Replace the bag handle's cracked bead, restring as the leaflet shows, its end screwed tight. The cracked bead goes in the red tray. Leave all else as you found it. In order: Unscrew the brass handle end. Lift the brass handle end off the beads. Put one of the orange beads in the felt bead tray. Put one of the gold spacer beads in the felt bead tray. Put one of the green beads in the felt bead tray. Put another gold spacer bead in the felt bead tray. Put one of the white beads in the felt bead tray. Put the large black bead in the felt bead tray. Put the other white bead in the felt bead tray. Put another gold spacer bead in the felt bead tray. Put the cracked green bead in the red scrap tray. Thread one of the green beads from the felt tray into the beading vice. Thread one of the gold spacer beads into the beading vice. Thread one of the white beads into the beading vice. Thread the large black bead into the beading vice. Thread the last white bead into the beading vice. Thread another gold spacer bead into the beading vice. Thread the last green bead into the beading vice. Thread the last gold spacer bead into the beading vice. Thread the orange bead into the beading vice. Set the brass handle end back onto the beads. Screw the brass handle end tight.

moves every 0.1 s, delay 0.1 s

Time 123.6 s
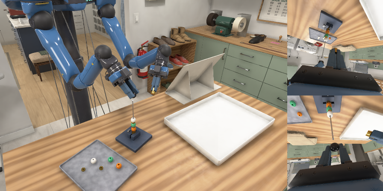C531 R490615435560573467548500588028e405626487 L512625463475567430594500466005e476620554

R500503500
R500502500
hold
hold
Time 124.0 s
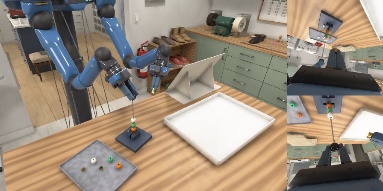C531 R490617435560573467548500588028e404627487 L512625463475567430594500466005e476620554

hold
hold
R499504501
R498508501
R499514501
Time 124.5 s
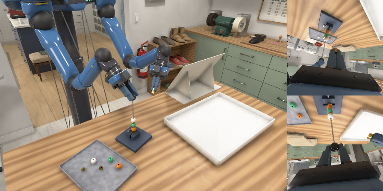C531 R489619435560573467548500588028e404627487 L512625463475567430594500466005e476620554

R499521500
R499531500
R500539500
R500541500
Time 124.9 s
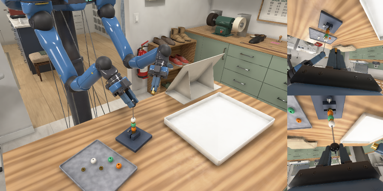C531 R489630435560573467548500588028e399630490 L512625463475567430594500466005e476620554

R499537501
R499526501
R500514500500500500514
R499507500
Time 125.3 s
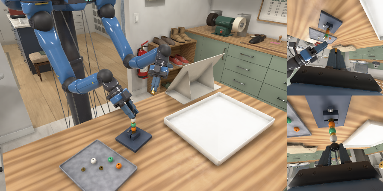C531 R489644435560573467548500588028e393634494 L512625463475567430594500466005e476620554

hold
hold
R500500500
hold
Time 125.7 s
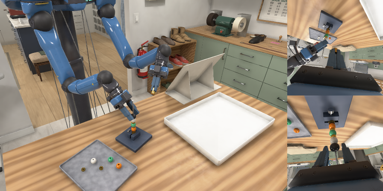C531 R489645435560573467548500588042e393634495 L512625463475567430594500466005e476620554

hold
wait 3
R487500507
R473501511
R463507500
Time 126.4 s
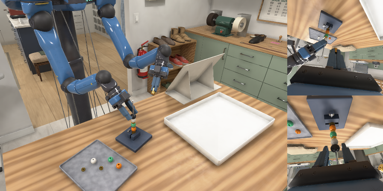C531 R485646437560573467548500588042e391635496 L512625463475567430594500466005e476620554

R459514486
R462519473
R467521465
R470522463
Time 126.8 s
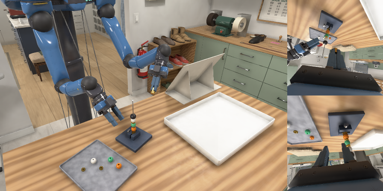C531 R469652429560573468548500588042e380638499 L512625463475567430594500466005e476620554

R470521463
R469520463
R469520463
R469520464
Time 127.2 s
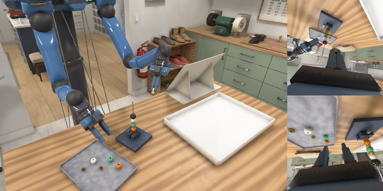C531 R455662412560573468548500588042e377638496 L512625463475567430594500466005e476620554

R471519465
R478514474
R486509484
R493505492
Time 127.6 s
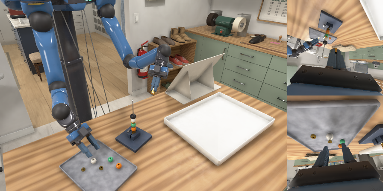C531 R445669399560573468548500588042e376637490 L512625463475567430594500466005e476620554

R496502496
hold
hold
hold
R503512498
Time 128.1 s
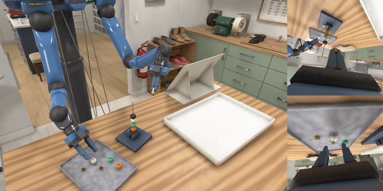C531 R443670397560573467548500588042e376636489 L512625463475567430594500466005e476620554

R506522497
R505520498
R502513499499500500476
R500507499
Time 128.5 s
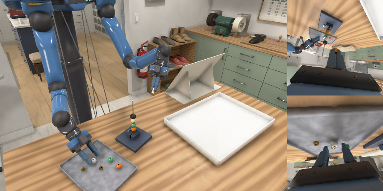C531 R445677396560573468548500588042e377636488 L512625463475567430594500466005e476620554

hold
R500500500
hold
hold
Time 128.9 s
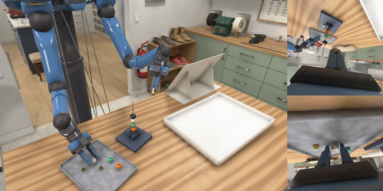C531 R445679396560573467548501588025e377636488 L512625463475567430594500466005e476620554

hold
hold
R499500500500500500493
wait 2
R500500501
R501492501
